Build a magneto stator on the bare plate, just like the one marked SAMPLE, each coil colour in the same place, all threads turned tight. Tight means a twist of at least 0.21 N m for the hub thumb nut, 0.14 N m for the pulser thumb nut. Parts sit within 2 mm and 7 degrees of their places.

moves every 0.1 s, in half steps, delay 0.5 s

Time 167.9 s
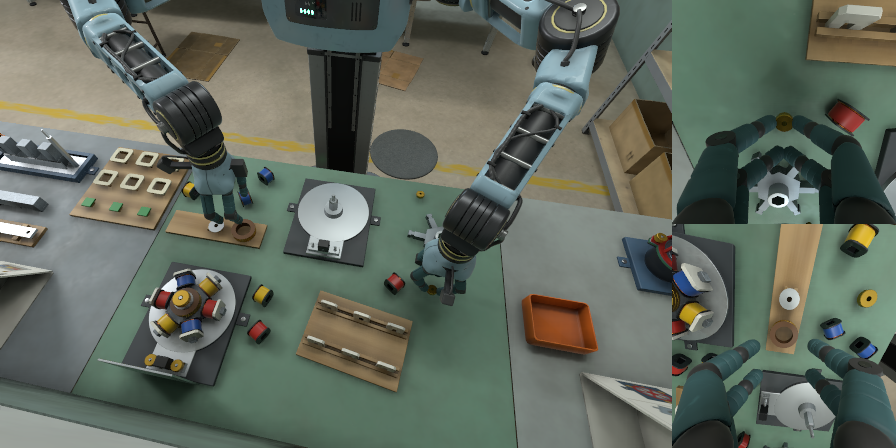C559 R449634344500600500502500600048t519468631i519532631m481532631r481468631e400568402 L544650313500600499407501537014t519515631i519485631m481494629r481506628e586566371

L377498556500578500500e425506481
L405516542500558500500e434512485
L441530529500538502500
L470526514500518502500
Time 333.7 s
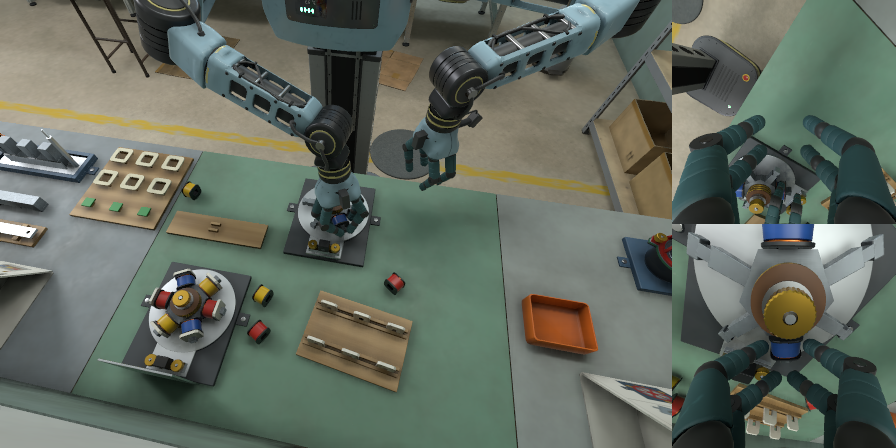C559 R503650341511597478594497534033t518477630i519527632m481515628r481485628e433571388 L547634364500600500541500409038t519527631i519473631m481473631r481527631e615564395

R365442540511466506500e381466545 L474516364500462500500
R350472547512462508500m500501500e380484553 L481536398498472500500
R345490550512460510500t500499500e382494563 L489542437498482498500
R343504553510458510500e392500569 L494534473
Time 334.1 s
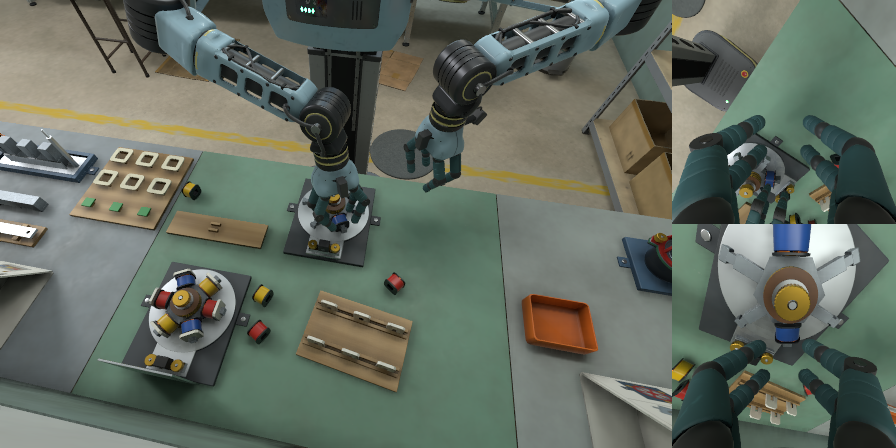C559 R499638343512597479593497537037t518474631i519527631m481525631r481475630e427564389 L545628353500600500550500413038t519527631i519473631m481473631r481527631e611561391

R341514553511458512500
R341524553511458512500
R343530553511458512500 L500500500
R343540553509460513500
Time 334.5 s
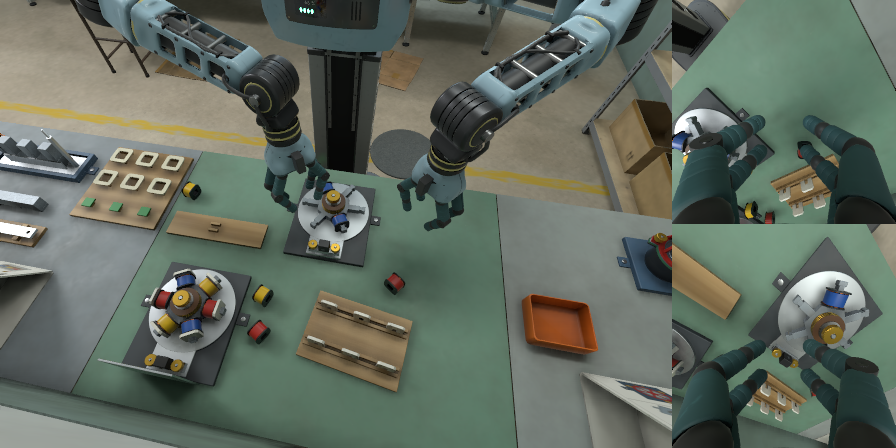C559 R476631349512598487583497555038t518473631i519527631m481527631r481473631e407560398 L542632335500600501564501423038t519527631i519473631m481473631r481527631e601560381

R347546552509460513500e436518585
R355554550507462513500e449516578
R370558545506466511500
R405558534504476509500
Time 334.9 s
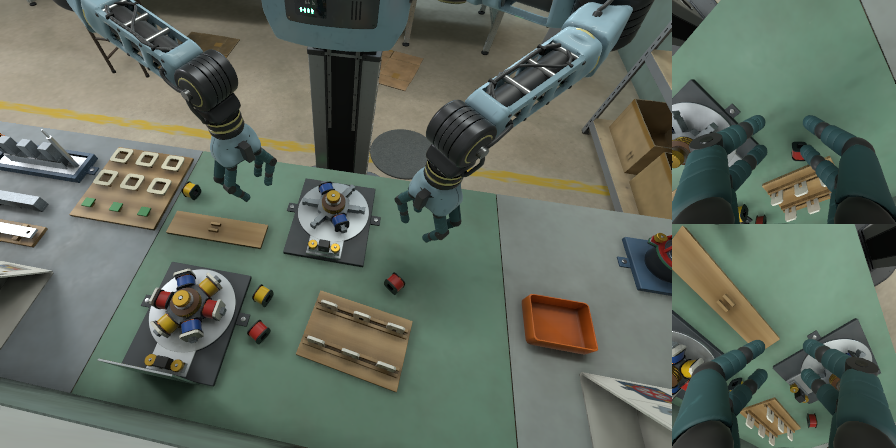C559 R451634358508599494568499573038t518473631i519527631m481527631r481473631e391561411 L542634333500600501565500424038t519527631i519473631m481473631r481527631e599561380

R439554523504484507500
R470536512
hold
R496506503
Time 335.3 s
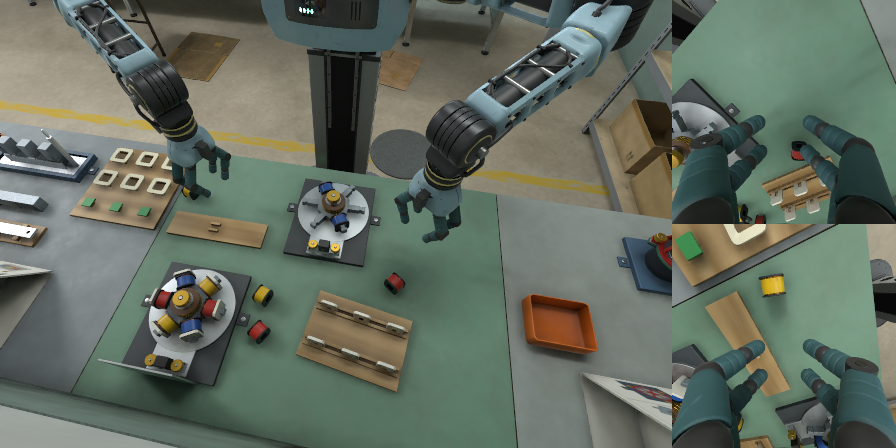C559 R427642365503600499551499586038t518473631i519527631m481527631r481473631e381564425 L542634333500600500565500424038t519527631i519473631m481473631r481527631e599561380

hold
hold
hold
hold
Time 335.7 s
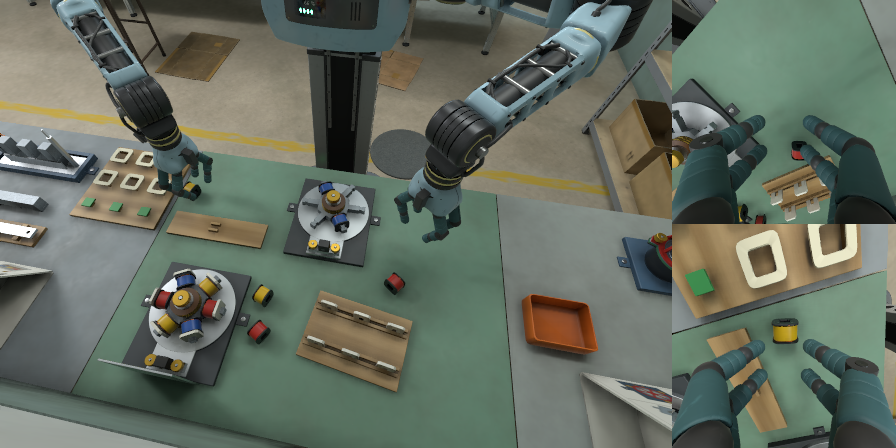C559 R419649368500600501544499590038t518473631i519527631m481527631r481473631e379567428 L542634333501600500565500424038t519527631i519473631m481473631r481527631e599561380

hold
R504498501
hold
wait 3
R501512506498498500500
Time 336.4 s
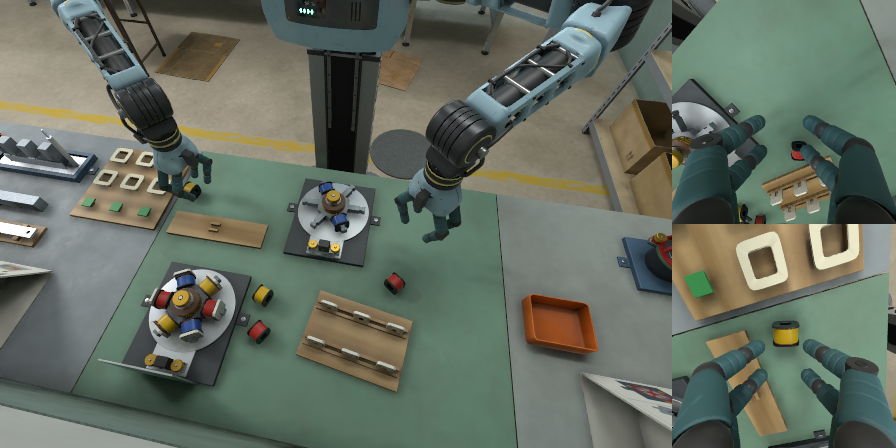C559 R419649368500600501545499590038t518473631i519527631m481527631r481473631e380567428 L542634333501600500565500424038t519527631i519473631m481473631r481527631e599561380

R502526508498496500500
R502536508
R501536506
R500528502
R502518502t500505500i500495500m500494500r500506500
